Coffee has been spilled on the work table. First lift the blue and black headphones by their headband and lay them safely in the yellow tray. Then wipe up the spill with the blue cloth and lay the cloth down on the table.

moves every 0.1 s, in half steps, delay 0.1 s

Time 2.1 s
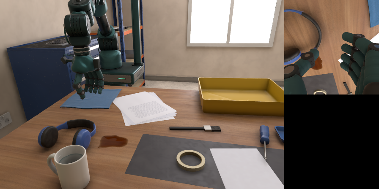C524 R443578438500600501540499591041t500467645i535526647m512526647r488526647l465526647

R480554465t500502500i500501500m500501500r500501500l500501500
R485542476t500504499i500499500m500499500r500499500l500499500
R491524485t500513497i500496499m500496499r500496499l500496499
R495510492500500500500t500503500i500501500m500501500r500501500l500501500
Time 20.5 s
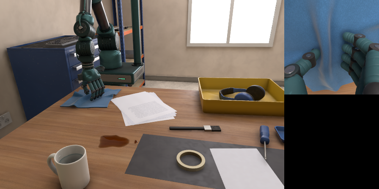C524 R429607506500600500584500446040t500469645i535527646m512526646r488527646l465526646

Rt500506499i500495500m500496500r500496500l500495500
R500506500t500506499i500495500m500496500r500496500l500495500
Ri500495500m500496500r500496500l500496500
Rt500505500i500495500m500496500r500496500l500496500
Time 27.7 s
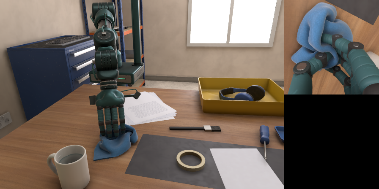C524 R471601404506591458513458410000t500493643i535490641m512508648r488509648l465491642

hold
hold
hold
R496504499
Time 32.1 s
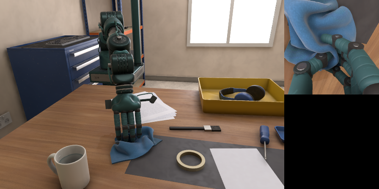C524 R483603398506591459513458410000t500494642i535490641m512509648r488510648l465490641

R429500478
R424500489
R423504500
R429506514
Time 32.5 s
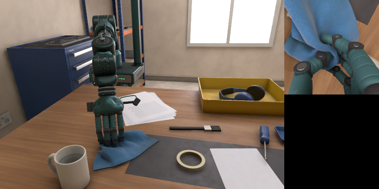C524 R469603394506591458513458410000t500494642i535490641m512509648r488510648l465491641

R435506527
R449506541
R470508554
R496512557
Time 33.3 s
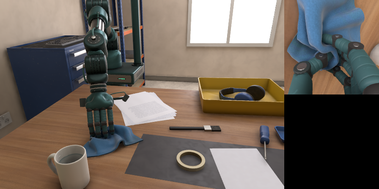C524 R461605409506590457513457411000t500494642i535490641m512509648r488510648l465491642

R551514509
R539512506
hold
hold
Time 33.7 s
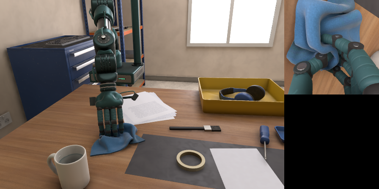C524 R469605411506590457513457411000t500494642i535490641m512509648r488510648l465491642

hold
hold
R500490500
R497476501
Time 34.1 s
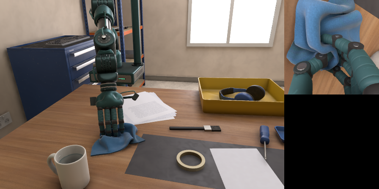C524 R469605411506590457513457411000t500494642i535490641m512509648r488510648l465491642

R492452502
R484430502
R475410503
R466410502504500501500
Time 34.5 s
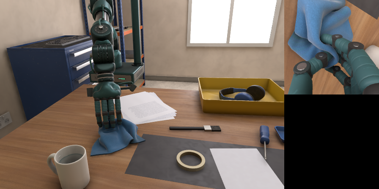C524 R467594412506591458513457410000t500494642i535490641m512509648r488510648l465491642

R450414503511500502500
R433426504517500504500
R412448507521500504500
R400468507527500503500
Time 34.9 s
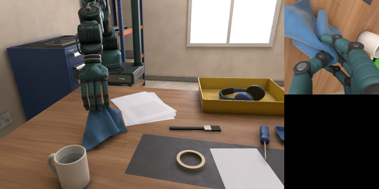C524 R456578413505594465514465407000t500494642i535490641m512509648r488510648l465491642

R392490509530500505500
R394506510532500506500
R401524510530500505500
R409538508526502505500
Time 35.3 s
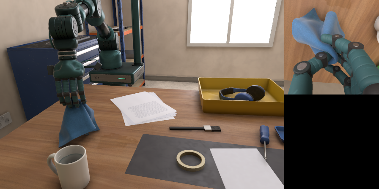C524 R437576415502598482515481403000t500494642i535490641m512509648r488510648l465491642

R429550506518502505500
R443558506512500503500
R459564504508500503500
R469564504504500501500
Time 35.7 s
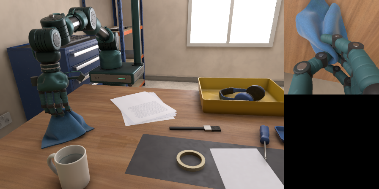C524 R422585417500600495514495401000t500494642i535490641m512509648r488510648l465491642

R480564501
R480558501
R484550502
R487540501
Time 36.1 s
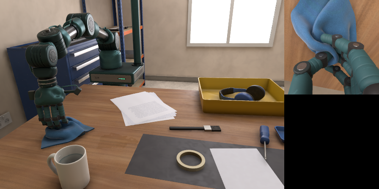C524 R416599417500600497514497401000t500494642i535490641m512509648r488510648l465491642

R494524501
hold
hold
hold
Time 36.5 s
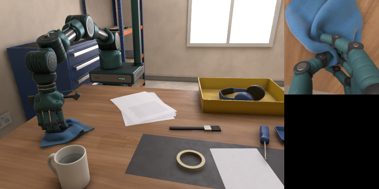C524 R415603417500600497514497401000t500494642i535490641m512509648r488510648l465491642

R500500500
hold
hold
hold
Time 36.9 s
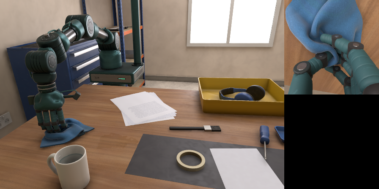C524 R415602417500600497514497401000t500494642i535490641m512509648r488510648l465491642

hold
Rt500513491i500508503m500491495r500490495l500507502
Rt500490500i500528507m500511499r500510499l500527506
R500504500t500471503i500547506m500529499r500528499l500540506
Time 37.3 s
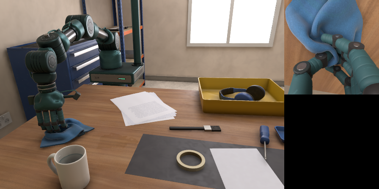C524 R415602417500600497514497401000t500494642i535493642m512509648r488510648l465494643

Rt500464503i500540504l500540503
Rt500460501i500528500m500522500r500523500l500533500
Rt500468498i500517498m500520498r500522497l500529497
Rt500485499i500509499m500517498r500517498l500524497
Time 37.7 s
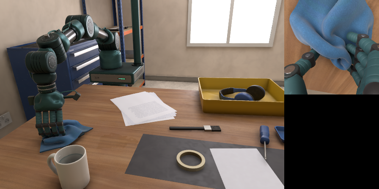C524 R415603417500600497514497401058t500462645i535536647m512537647r488539647l465535647

Rt500496500m500513498r500512498l500518497
Rt500502500r500505499
Rm500503499r500500499l500505499
Rm500499500r500497500l500501501
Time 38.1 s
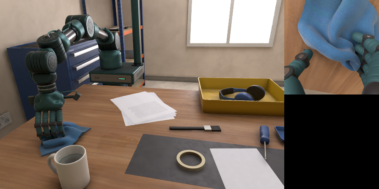C524 R415603417500600497514497401081t500453644i535543647m512551645r488553645l465554644

Rm500494501r500495501l500498502
Rm500493502r500493502l500495502
Rm500494502r500492502l500494502
Rm500496501r500492501l500493501
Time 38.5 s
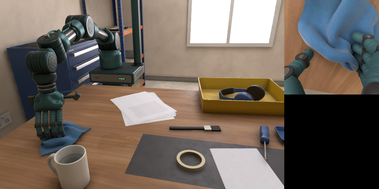C524 R415603417500600497514497401076t500455644i535543647m512547646r488550645l465552645

Rr500493501l500494501
Rr500494501l500495501
Rr500495500l500496501
Rr500496500l500497500
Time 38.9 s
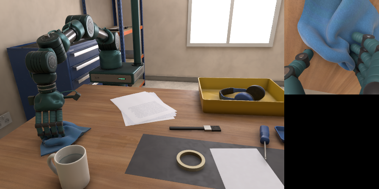C524 R415603417500600497514497401071t500454644i535543647m512543647r488543647l465544647

Rl500497500
hold
hold
Rr500499500l500499500
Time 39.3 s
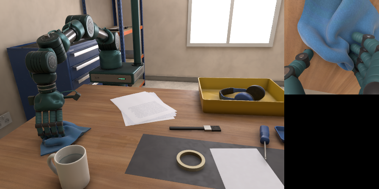C524 R415603417500600497514497401070t500454644i535543647m512543647r488541647l465542647

R500500500
R500490500l500500499
R500478500r500500499l500501500
R501460503r500501500l500501500
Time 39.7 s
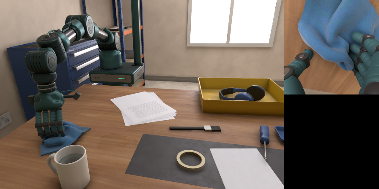C524 R415602417500600497514497401070t500454644i535543647m512543647r488541647l465542646

R500446507r500501500
R504428517
R504414527r500501500
R504404534
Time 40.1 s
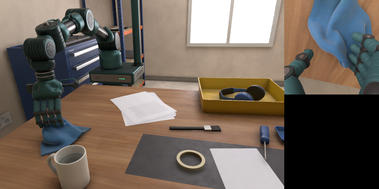C524 R415590420500600497514497401070t500454644i535543647m512543647r488542647l465542647

R504400538
R503408535
R504418531
R504436524
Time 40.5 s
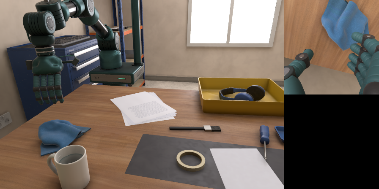C524 R416571427500600497514497401070t500454644i535543647m512543647r488542647l465542647

R502454518
R501476510
hold
R500500500
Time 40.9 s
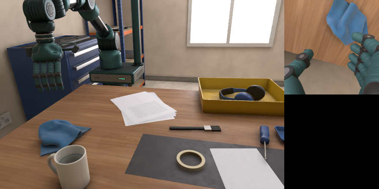C524 R417563430500600497514497401070t500454644i535543647m512543647r488542647l465542647

hold
hold
hold
hold
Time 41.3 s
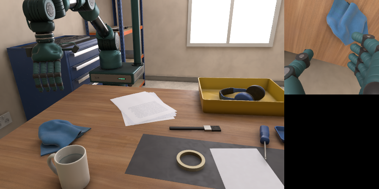C524 R417563430500600497514497401070t500454644i535543647m512543647r488542647l465542647

hold
hold
hold
hold
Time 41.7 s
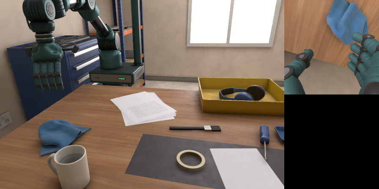C524 R417563430500600497514497401070t500454644i535543647m512543647r488542647l465542647

hold
hold
hold
hold
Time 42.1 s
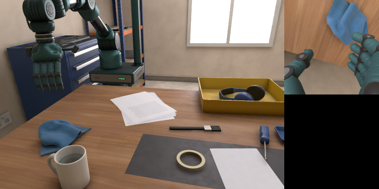C524 R417563430500600497514497401070t500454644i535543647m512543647r488542647l465542647

hold
hold
hold
hold
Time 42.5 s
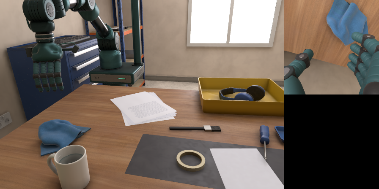C524 R417563430500600497514497401070t500454644i535543647m512543647r488542647l465542647

done
